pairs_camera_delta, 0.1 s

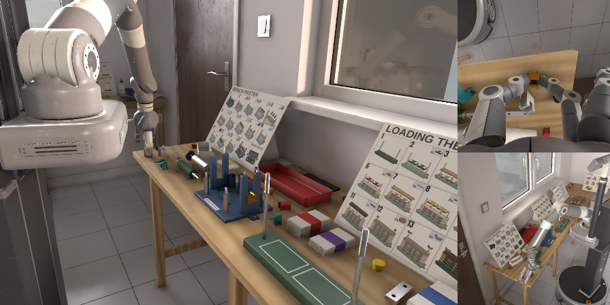R -337 -7 1367, -3 93 37, -33 -36 87, 11, tips 0 -19 175, 30 120 161, 0 15 177, -30 119 161. Base. Camera 463, 2 -95 -32

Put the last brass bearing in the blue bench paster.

position x=+0 y=-8 z=-3 grip=-11 thumb thumb_x=+0 thumb_y=+18 thumb_z=-8 index index_x=+0 index_y=-8 index_z=+6 middle middle_x=+0 middle_y=-25 middle_z=-13 ring ring_x=+0 ring_y=-8 ring_z=+6 | base forward=+0 left=+0 turn_left=+0.0
